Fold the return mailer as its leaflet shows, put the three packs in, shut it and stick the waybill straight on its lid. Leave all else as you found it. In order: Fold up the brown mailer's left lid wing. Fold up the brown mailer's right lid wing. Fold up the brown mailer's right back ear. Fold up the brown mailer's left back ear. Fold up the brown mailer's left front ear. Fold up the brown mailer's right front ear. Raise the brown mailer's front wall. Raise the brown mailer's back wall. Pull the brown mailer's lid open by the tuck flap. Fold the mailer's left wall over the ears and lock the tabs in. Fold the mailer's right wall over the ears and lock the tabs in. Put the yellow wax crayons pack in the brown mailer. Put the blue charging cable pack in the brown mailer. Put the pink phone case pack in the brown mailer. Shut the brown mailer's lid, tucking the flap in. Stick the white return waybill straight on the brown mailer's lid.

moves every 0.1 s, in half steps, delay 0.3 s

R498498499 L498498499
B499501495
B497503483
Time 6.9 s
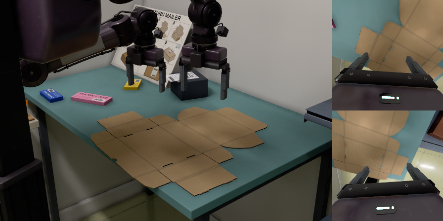C523 R523610527500600500583500445110e543491475 L482625580500600500583500445110e402595545

B495506467
L495498497 B492508452
B490510441
R495498497 B490512435
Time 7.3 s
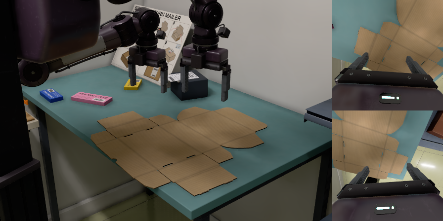C523 R523610524499600500581500442110e542491472 L484625578500600500581500442110e402595546

B490512434
B490511437
B491510445
B493508456
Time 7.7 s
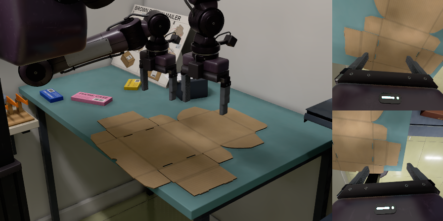C523 R521610500500600500567501426110e528491445 L494624561500600500567500426110e408595547

B495505470
B498502486
hold
hold
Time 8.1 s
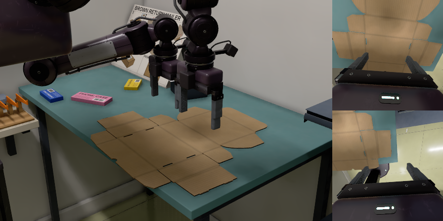C523 R516610485500600500556501417110e516491429 L498625550500600500556500417110e411595548

hold
hold
hold
R496494500 L496494500
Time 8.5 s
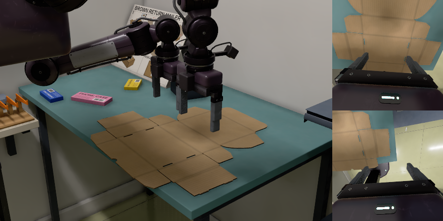C523 R517610485500600500556500417110e516491429 L499625550500600500556500417110e412595548

R497484501e503486504 L497484501e504484500
R499470502e503470504 L499470502e504466500
R497460501e503462504 L499462502e504458500
R496464500e503466504 L497464501e503462499
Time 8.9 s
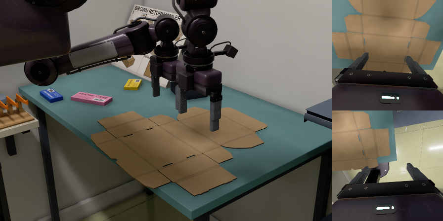C523 R516609485500600500556500417110e516490429 L499623549500600500556500417110e412594548

R497478501e502478505 L496476498e503476499
hold
R498498499 L497500501
hold
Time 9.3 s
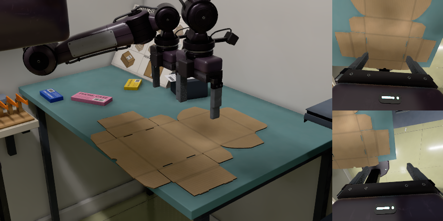C523 R517602485500600500556501417110e516482429 L499616549500600500556500417110e412586548

hold
R496498500
L499498502501500498500
L509494504504500495500
L524488509511500490500
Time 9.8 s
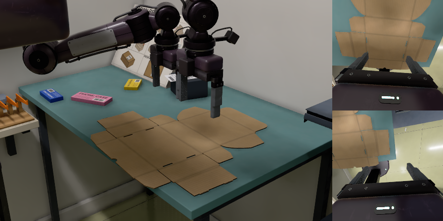C523 R517602485500600500556500417110e516482429 L499616549500600500556500417110e412586548

L542480515518500480500
L560470517524502472500e520490538
L574462517528504464500e524484547
L583456510528506458500e527478559
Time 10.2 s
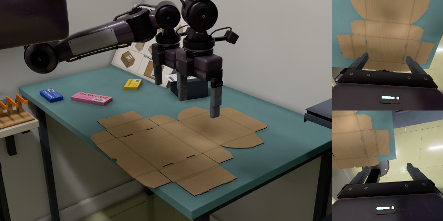C523 R517602485500600500556500417110e516482429 L503614551506600506556502417110e413585552

L585454502526510455500
L582458494519514454500
L572466487514518456500e527454579
L557482482507522461500e526444585
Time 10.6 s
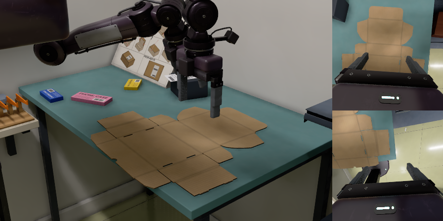C523 R517602485500600500556500417110e516482429 L521606553534590526554504416110e419581565

L535504486500524471500e520438584
L512526499494524484500e514434579
L489544519490520498500e508428577
L466558539487512509500e503426570
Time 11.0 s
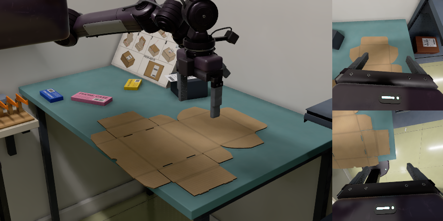C523 R517602485500600500556500417110e516482429 L536601550563573527541497409110e425569583

L447564561484504519500e497424563
L433562581484496525500e492428556
L424554592486488529500e490434546
L419544592488480530500e489438537
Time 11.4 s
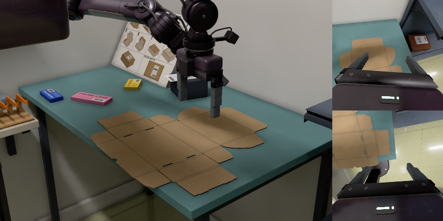C523 R517602485500600500556500417110e516482429 L534610554567573515531491405110e425557596

L422530587489478528500e488446530
L429522575491478524500e490458522
L443514560493480519500e493468514
L459506540496486514500e496478509
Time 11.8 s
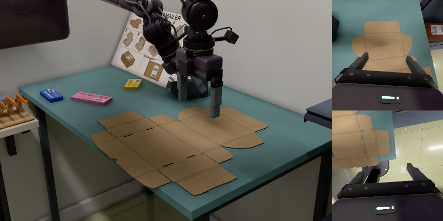C523 R517602485500600500556500417110e516482429 L516623576547588511543488410110e421539609

L477502520e501490503
L490500507501498503500
L498498499
hold
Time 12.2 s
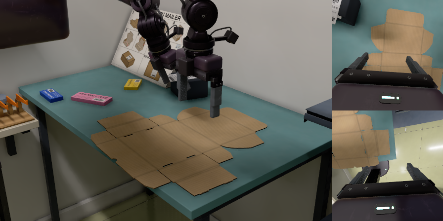C523 R516602485500600500556500417110e516483429 L505626588533593512555491417110e419533611

hold
hold
hold
L496498500
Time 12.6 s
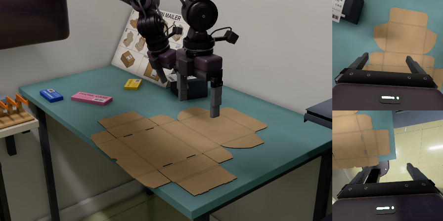C523 R517602485500600500556500417110e516483429 L505626588533594513556491418110e419533611

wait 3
R498498499
R504498495501502498500
R512496493502506496500
R521494488502508496500 L496498498
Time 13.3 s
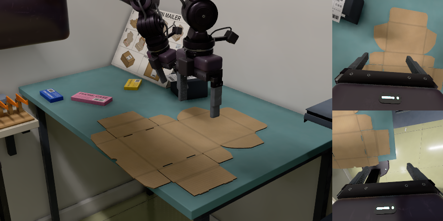C523 R516602485500600500556500417110e516483428 L505626588533594513556491417110e419533611

R531492481503510495500e492496485
R538492476503514493500e488494479
R542490471504516491500e486500474
R547490467504518491500e484504464
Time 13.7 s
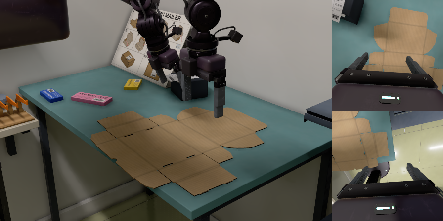C523 R520601483502600501553500415110e515483426 L505626588533594512556491417110e419533611

R549492461505522489500e481508460
R549494457507524490500e478510457
R548494454507524490500e477514454
R546498453509524491500e476520453
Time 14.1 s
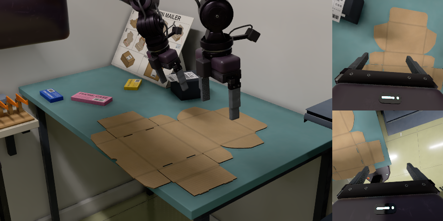C523 R530599477508600504542500409110e511483418 L504626588533594512556491417110e419533611

R539506454510526493500e476530453
R534512456510526493500e478538457
R525518461510524493500e478544457
R519526469511524496500e479552459
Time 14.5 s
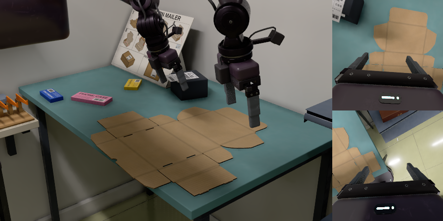C523 R542599466517598509522505403110e503488404 L504626588533594513556491417110e419533611

R509536480513522500500e483564466
R502542492513518501500e487570472
R497548507513514501500e489580477
R490554526512510503500e497588488 Le504504497
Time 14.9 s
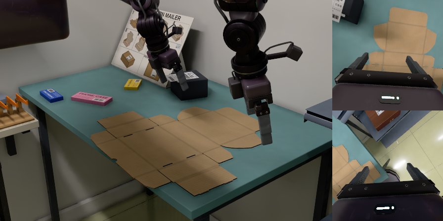C523 R548605459521597514503513401110e498499395 L504626588533594513556492417110e419533611

R486554544512506503500e505588498
R481554555512502503500e508584511
R479550572512498503500e518578524
R477546582507494503500e526574534 L497498501
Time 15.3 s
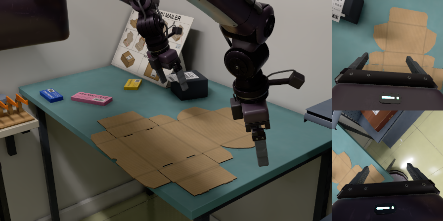C523 R548615461521596520494522403110e497512392 L505626588533594513556491417110e419534611

R475540590505488503500e531566543
R474536594504484500500e533556551
R475528596504482497500e536546559
R476520593500480496500e540536565
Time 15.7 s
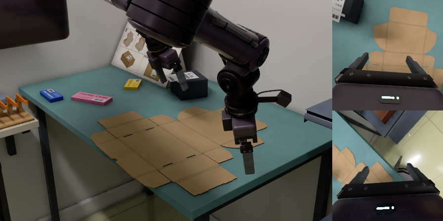C523 R543628479517594528495530405110e502532399 L505626588533594513556491417110e419534611

R481512588497480492500e541526568
R485508584496478489500e540514570
R488504576495476487500e538506571
R495498568493478486500e536498570
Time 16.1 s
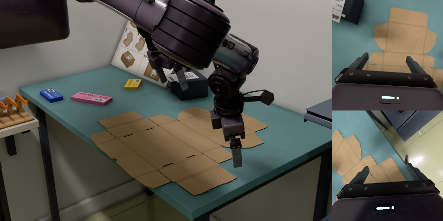C523 R539634497514594532508531405110e508539409 L505626588533594513556492417110e419534611

R498494561494478484500e532492568
R504490553492478483500e529486566
R510490544491480482500e526482563
R513488537491482481500e522478557
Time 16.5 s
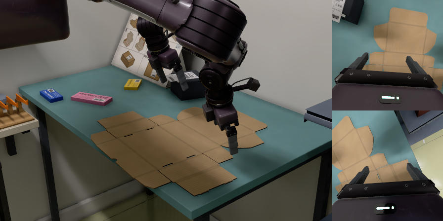C523 R537635516519593531529524408110e518539427 L505626588533594513556491417110e419534611

R517486530493484481500e516478550
R517484526492486483500e514478546
R517484521493488486500e511480543
R515486516495492487500e508482535
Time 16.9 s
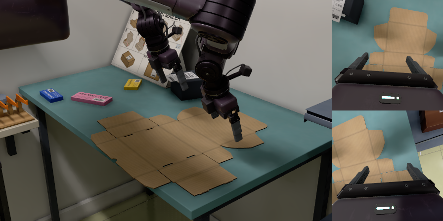C523 R540633526527592528546513412110e523534439 L505626588533594513556491417110e419534611

R515488511494494489500e506486529
R512490508495494491500e504488524
R505492503498496495500
R502494501
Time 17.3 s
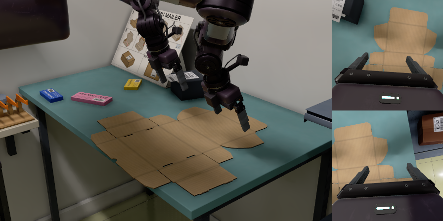C523 R544630530535590526554503416110e525530446 L505626588533594513556491417110e419534611

hold
hold
hold
hold
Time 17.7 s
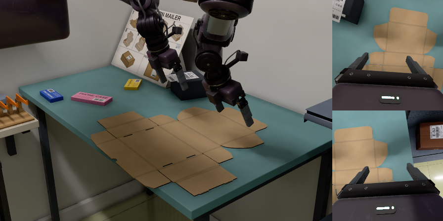C523 R546629531537589526556500417110e525529447 L504626588533594513556491417110e419534611

hold
R496498500
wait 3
R510512502501500498460 L508514506502500496460
R519526507502500496460 L518530513503500493460
R523532508503500495460 L521536516506500492460
